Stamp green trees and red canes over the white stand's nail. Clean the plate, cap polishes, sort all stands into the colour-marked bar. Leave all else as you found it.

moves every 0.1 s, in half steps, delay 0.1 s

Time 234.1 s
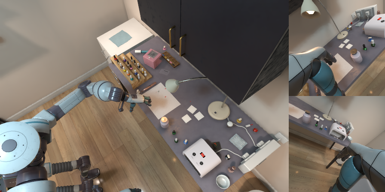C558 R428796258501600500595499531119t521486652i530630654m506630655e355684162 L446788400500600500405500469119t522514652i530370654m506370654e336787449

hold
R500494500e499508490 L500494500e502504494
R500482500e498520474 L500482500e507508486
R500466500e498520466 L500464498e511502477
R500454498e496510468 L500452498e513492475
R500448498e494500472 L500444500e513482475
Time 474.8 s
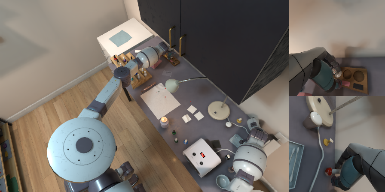C558 R644822361556583501498500600017t521532653i523584655m509555593e551749246 L507825546500600500468500405023t521464653i534421654m509420655e421747439

R488478501 L500506500506500498500
R482466499 L500510500508500498500m502500500
R478458499 L500510500508500498500
R478454499 L500508500506500498500i499502500
R478448501 L500510500504500498500m501499501
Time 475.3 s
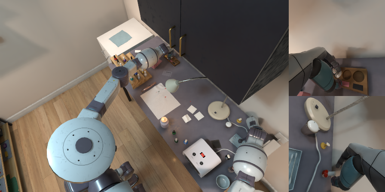C558 R639813361556583501498500600017t522532653i523584655m509555593e552744241 L507825546502600506468506405023t521464653i534421654m509421654e416748441

R480448501e505468478
R482456501e503470482 Lt501499500
R490470501 Li498501500
R496488502500500502500
hold
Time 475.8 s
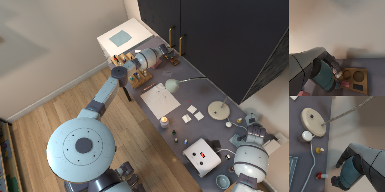C558 R635803361556583501498500600017t522532653i523584655m509555593e553738237 L507825546502600507468507405023t521464653i534421655m509421655e416748441

Lm501498500
hold
R500500502 Li499501499
hold
L500510502t502499501
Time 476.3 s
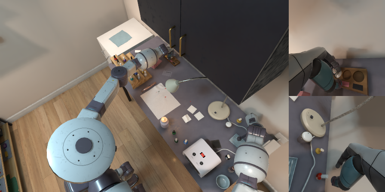C558 R635803361556583501498500600017t522532653i523584655m509555593e553738238 L507825546502600507468507405023t521464653i534421655m509420654e415748441

R500502504
hold
hold
hold
L500512504498500502500t502500499i499500500
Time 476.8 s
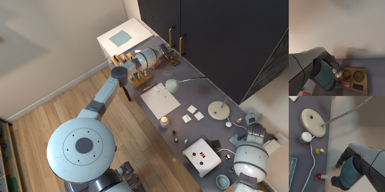C558 R635803361556583501498500600017t522532653i523584655m509555593e553738238 L507825546502600506468507405023t521464654i534420654m509420654e416748441

L502512508496500502500
L504512508496500502500t501504499i498496500m501495500
L504510508496500502500t501502500i498498500m501496501
L502510506t500505500i498494500m501492501
L500510506500500500500
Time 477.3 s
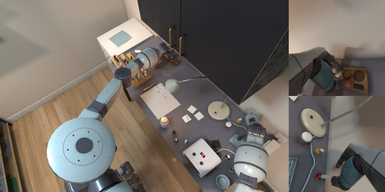C558 R635803361556583501498500600017t522532653i523584655m509555593e553738238 L508826547501600503468503405027t523466653i533418654m509419654e422748438

L500510506t500507500i499493500m501490501
Lt499507501i499494501m501491502
Lt499507501i499495501m501492502
L500508502t499501500
L500508502500500500500t500498500m502494502
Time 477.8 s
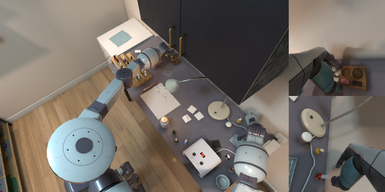C558 R635803361556583501498500600017t522532653i523584655m509555593e553738238 L508826548501600503468504405043t522474653i533410655m509412654e425749437

Lt500497500i499500500
L498508500i499502500m502495502
hold
Li499503499
Li499504499m501496501
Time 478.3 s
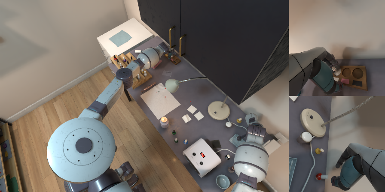C558 R635803361556583501498500600017t522532653i523584655m509555593e553738238 L508826548501600504468504405040t522471653i534409655m509412654e425749437

L500502502494500502500t500496499i500504499m500500501
L502496502492500502500t500491498i499506499m500503499
L502496498492500502500t501483496i499510498m500507498
L498496496494500502500t501482496i499510498m500508498e552494473
L498496492496500502500t502479493i498513497m500510497e508496500
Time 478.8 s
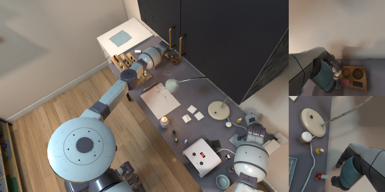C558 R635803361556583501498500600017t522532653i523584655m509555593e553738238 L508825548500600498468499405017t523456650i534418653m509419652e436748432

L495496488496500502500t501485495i498510498m500508498e450496527
L489500487t501489496i499509498m500507498e426496539
L489502485t500496500m500503500e430496534
L493500486t500496500i499507499m500504500
R502502498 L495502488t500494499i499507499m500505500
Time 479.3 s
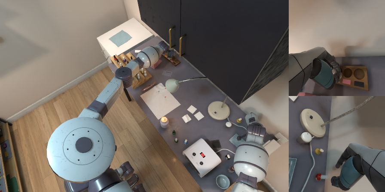C558 R635803362556583501498500600017t522532653i523584655m509555593e553738238 L506825545499600497468497405000t524443647i533426652m508427651e422747439

L497504490502500498500t501492497i499509498m500507498
L496506494506500498500t501491497i499509497m500507498
L496506496512498495500t500496499i499507498m500505499
L498508494514500495500t499500501i499504499m500502500
L498510496514500495500t499503502i499502500m500500501
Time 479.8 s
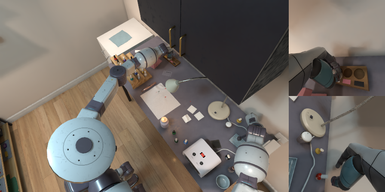C558 R635803361556583501498500600017t522532653i523584655m509555593e553738238 L506825543501600505468506405000t524445649i534427653m508429652e411746443

L498514498514500495500t499505502i499501500m501499501
L498516496512500495500t499505502m501498501
L498518498510500497500t499505502i500499501m501497502
L500518498t499511503i500496502m501494503
L500518500500500500500
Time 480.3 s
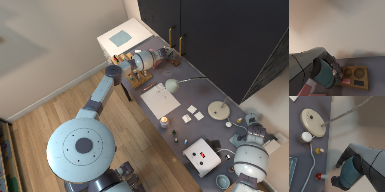C558 R635803361556583501498500600017t522532653i523584655m509555593e553738238 L506825543505599516469516406003t522451652i534427654m509429652e405747445

Li500497501m501493504
Lm501492504
Lt499505501m501491505
L502504502500500500500
Lt499506501i499501499m500491505
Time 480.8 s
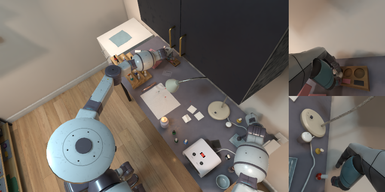C558 R635803361556583501498500600017t522532653i523584655m509555593e553738238 L506825543505599516469517406015t521459653i534422655m509426654e404747445

Lt500503500i499502499m500492504
Lt501501500m500501500
Lt501500500i500501500m500504498
R500502502
R495506512500502506500 L500502502m500503498
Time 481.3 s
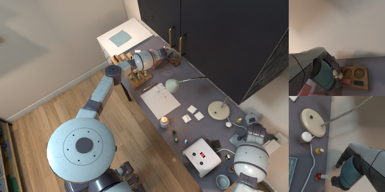C558 R635803361556583501498500600017t522532653i523584655m509555593e553738238 L506825543505599515469516406016t521460653i533424655m509422655e404747445

R487512523501504512500i500501500 L500498502
R478516537501506520500 L498496508
R473520546500508526500 L497496514i500499500
R467522552500510528500 L499498512
R467526552500510530500t500499500 L502500508
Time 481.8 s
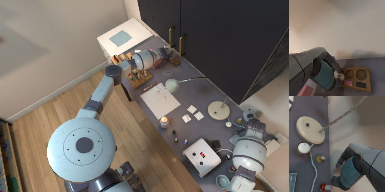C558 R630807370542591499503499600017t522532653i523585655m509555593e552740246 L506824545505599516469516406016t521461653i533424655m509424654e405746445

R469524552502510528500e492512567 L504502506
R473522550502510526500e490510563 L506500506
R478518539501508522500e489510553 L504500506
R482514527501506516500 L504500506
R491504515500502508500 L502500508
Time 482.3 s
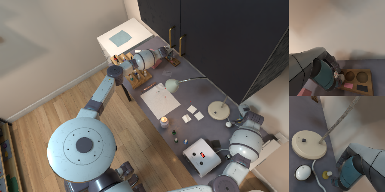C558 R621813382518598498511500599018t521531653i523585655m509555593e550744264 L507824547505599515469516406016t521461653i533423655m509424654e408747444

L502502506
L504500506
L504500506
L504502506
L504504506
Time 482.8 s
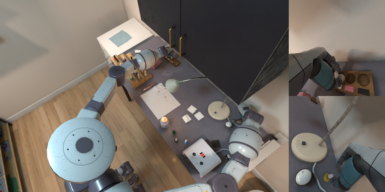C558 R621813383517598498511500599018t521531653i523585655m509555593e550745265 L508824548505599515469516406016t521461653i533423655m509424654e411748443

L502502506
L502502504
L502502504
hold
hold
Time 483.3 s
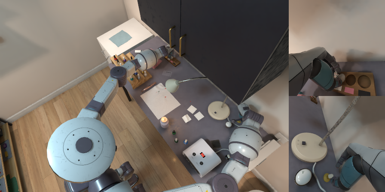C558 R621813383517598498511500599018t521531653i523585655m509555593e550745265 L508825550505599516469516406016t521460653i533423655m509424654e413748442

hold
hold
hold
L498500500
hold
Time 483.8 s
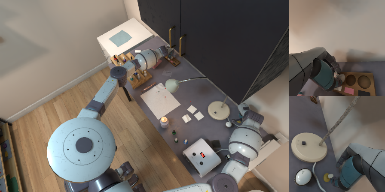C558 R621814383517598498511500599018t521531653i523585655m509555593e550745265 L508825550505599516469516406016t521460653i533423655m509424654e413748442

hold
hold
L506496496
L511492489
L517492491
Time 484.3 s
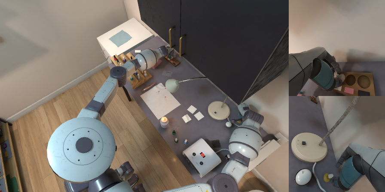C558 R621814383517598498511500599018t521531653i523585655m509555593e550745265 L509824549505599516469516406016t521460653i533423655m509424654e413748442

L520498497
L522500503
L519500511
L513500513
R500504500 L505502512
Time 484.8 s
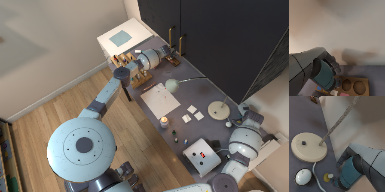C558 R621814383517598498511500599018t521531653i523585655m509555593e550745265 L514824549505599515469516406016t521460653i533423655m509424654e420748439

R502518500t500502500i500497500 L499502510
R504532500t500500501i500499500 L496502506
R506538500t500501500i500499500 L496502504
R506534500t500505499i500495499m500499498
R504532500t500501500i500499500m500499500 L496502502
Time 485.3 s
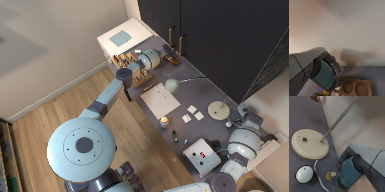C558 R622821382517599498511500599015t522533653i523582654m509555592e548749267 L513824551505599515469516406016t522461653i533423655m509424654e424749437

R504528500t500503500i500497500m500500499 L496500502
R504526500t500498501i500502501m500500501
R504524500t500501500i500498500
R502518498t500506499i501494499m500500498 L506500496
Rt500503500i500497500m500500501 L510500493
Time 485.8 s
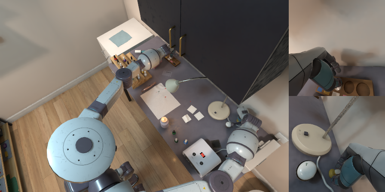C558 R623827383517599498511500599012t522535653i523581655m509554592e547752269 L513824552505599516469516406016t522461653i533423655m509424654e423749438

Rt500504500i500496500 L508498494
Rt500502501i500497501
Rt500503500i501496500
Rt500504500i501495500 L500502500
Rt500505500i501494500
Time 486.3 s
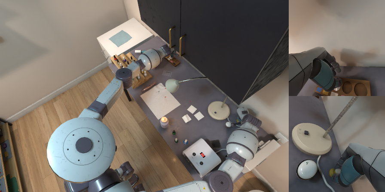C558 R623827382517598498511500599002t522541653i524573655m509554593e547753269 L514824551505599516469516406016t522461653i533423655m509424654e424749438

hold
Rt500501500i500499500
Rt500505498i501495498m500500498
Rt500509497i501490496m500499496 L502488500
Rt501511496i502488495 L502468500
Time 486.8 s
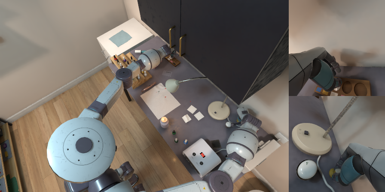C558 R623827382517598498511500599000t521543653i524571655m509554591e547753269 L514823550505599516469516406016t522461653i533423655m509424654e423749438

Ri502489496m500500496 L497448490498504500500t500501500i500499500m500498500
R500500500t502511497m500500496 L490442475496510502500e436460534
R500492500m500500496 L479442457492516504500t500504500i500497500m500496500e412454537
R500478500m500500496 L468446440488522507500i500497500
R498464492e511474479 L462446430484528507500i500497500m500497500
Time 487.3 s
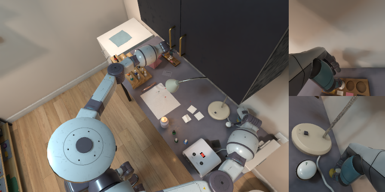C558 R623825382517598498511500599000t521544653i525570655m509553585e547752268 L511809542504599511459512410023t522464653i533421655m509420654e405740446

R495452480m500500496 L463444426484530507500t500504500i500496500m500496500
R492446468 L466450432484526505500t500503500m500497500
R490446465m500501497 L472462444486520505500t500504500i500496500m500496500
R492450468 L484476465490514505500
R495458476 L495490484494508502500
